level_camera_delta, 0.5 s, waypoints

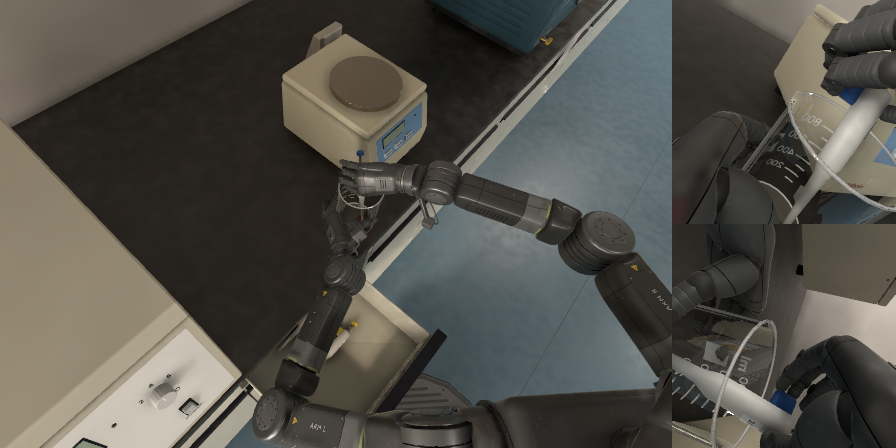R 111 755 567, -29 54 79, -93 4 -36, 38, tips 14 20 124, 20 73 125, 4 73 125, -12 67 122, -28 85 110. L 112 855 533, 57 36 74, 79 0 -61, 96, tips 16 12 123, 21 -105 125, 5 -101 126, -12 -97 122, -28 -97 106. Camera 1114, 7 87 49, 100 -8 0

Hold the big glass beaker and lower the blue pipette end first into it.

R500510500500500500485t504543483i500472491m501483494r500500500l500500500 L500502500500500500488t497461501i499532504m499519500r500509501l500498500
